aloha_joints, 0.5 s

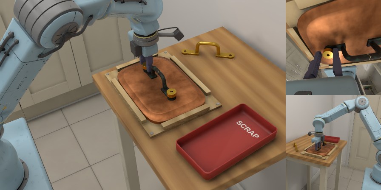R joints 33 37 55 102 -54 70 -165, 553 35 49, 0 0 -100, 1 -100 0, 31. Torso joints 374. Camera 198 -744 709, 29 69 -67, 89 -45 -8
[0.573, 0.645, 0.956, 1.775, -0.946, 1.230, -2.881, 0.43, 0.374]

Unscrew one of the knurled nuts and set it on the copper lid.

[0.588, 0.628, 0.966, 1.760, -0.933, 1.257, -2.914, 0.46, 0.374]
